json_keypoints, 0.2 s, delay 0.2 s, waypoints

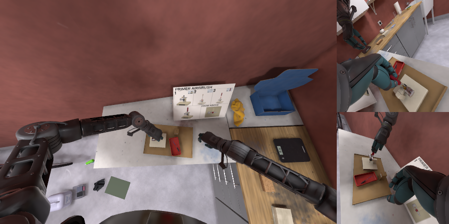R 334 -191 229, 0 1 -100, 64 77 1, 22, tips 15 29 125, 24 65 126, 6 65 125, -10 41 66. L 345 100 159, 0 -2 -100, 37 93 -2, 6, tips 14 -36 124, 23 -57 125, 6 -57 125, -10 -42 57. Base. Head 6 69. Camera 216 6 970, 36 4 -93, 11 -99 0
{"right": {"points": [333.6, -191.6, 348.6, 320.3, -206.7, 228.5, 347.3, -174.7, 228.8], "thumb": [15.0, 28.5, 124.6], "index": [23.8, 65.3, 125.7], "middle": [6.1, 65.4, 125.3], "ring": [-10.4, 40.6, 65.6]}, "left": {"points": [345.1, 102.2, 279.3, 349.4, 112.3, 159.1, 339.9, 88.2, 159.6], "thumb": [14.4, -36.2, 124.3], "index": [23.1, -57.2, 124.9], "middle": [5.7, -57.1, 124.7], "ring": [-9.9, -42.3, 56.6]}, "base": [0.0, 0.0, 0.000], "head": [0.106, 1.199]}

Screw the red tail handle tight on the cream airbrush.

{"right": {"points": [334.3, -191.6, 348.6, 320.1, -206.8, 228.5, 347.8, -174.3, 228.7], "index": [23.8, 65.2, 125.7], "middle": [6.1, 66.0, 125.4], "ring": [-10.4, 40.6, 65.7]}, "left": {"points": [347.4, 99.5, 278.0, 355.0, 100.9, 157.9, 336.0, 94.8, 158.2], "thumb": [16.5, -47.6, 120.8], "index": [22.1, -51.8, 123.0], "middle": [5.7, -52.9, 122.9], "ring": [-9.8, -41.5, 57.2]}, "base": [-0.1, -0.2, 0.001], "head": [0.110, 1.198]}
